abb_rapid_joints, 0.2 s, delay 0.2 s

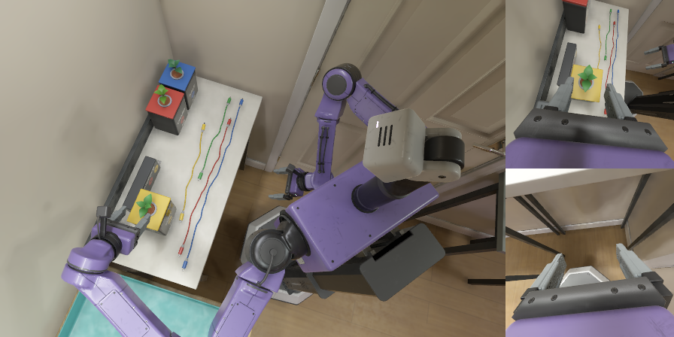R joints 99 -9 32 132 -18 79 114, 264 27 818, 46 49 -74, 73 -69 -1, 94. L joints 100 126 94 114 96 97 -88, 331 491 1110, 45 -50 -74, -74 -67 0, 58. Torso joints 794. Base. Camera 70 362 1967, 24 -24 -94, -52 -85 8
T_ROB_R: MoveAbsJ [99.2,-9.4,32.5,132.4,-18.0,78.9,113.6], vmax, fine, tool0;
T_ROB_R: g_MoveTo 94.0;
T_ROB_L: MoveAbsJ [99.7,126.3,94.3,114.5,96.3,96.9,-88.0], vmax, fine, tool0;
T_ROB_L: g_MoveTo 57.7;
Set_torso [794.4];
Set_base [0.0,0.0,0.0];

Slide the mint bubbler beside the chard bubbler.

T_ROB_R: MoveAbsJ [99.2,-9.3,32.5,132.3,-18.0,78.8,113.6], vmax, fine, tool0;
T_ROB_L: MoveAbsJ [96.4,131.6,91.3,104.9,95.5,102.9,-105.8], vmax, fine, tool0;
Set_base [0.1,0.0,0.0];
